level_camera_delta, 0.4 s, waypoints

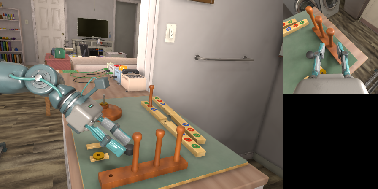R -30 257 407, 81 56 -18, -21 0 -98, 36. Camera 353, 2 31 95, 100 -7 0

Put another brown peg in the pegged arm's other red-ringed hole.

R536515491500500500500
